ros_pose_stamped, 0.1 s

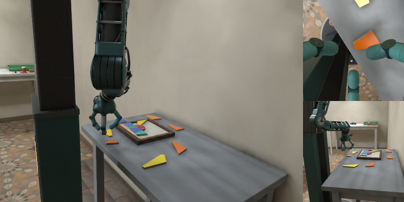R 91 170 860, 4 10 -99, 61 -79 -6, 43, tips 0 -33 142, 24 14 135, -24 14 136. Base. Camera -176 -701 1230, 47 84 -25, 88 -48 4
pose: {position: {x: 0.0914, y: 0.1696, z: 0.8605}, orientation: {x: -0.946, y: -0.320, z: -0.035, w: 0.041}}
gripper: {position: 0.0430}
thumb: {thumb_x: 0.0000, thumb_y: -0.0331, thumb_z: 0.1425}
index: {index_x: 0.0244, index_y: 0.0141, index_z: 0.1354}
middle: {middle_x: -0.0244, middle_y: 0.0141, middle_z: 0.1357}
base: {forward: 0.0000, left: 0.0000, turn_left: 0.000}

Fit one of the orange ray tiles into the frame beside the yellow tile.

pose: {position: {x: 0.1011, y: 0.1677, z: 0.8514}, orientation: {x: -0.950, y: -0.308, z: -0.030, w: 0.032}}
thumb: {thumb_x: 0.0000, thumb_y: -0.0331, thumb_z: 0.1385}
index: {index_x: 0.0244, index_y: 0.0141, index_z: 0.1364}
middle: {middle_x: -0.0234, middle_y: 0.0141, middle_z: 0.1357}
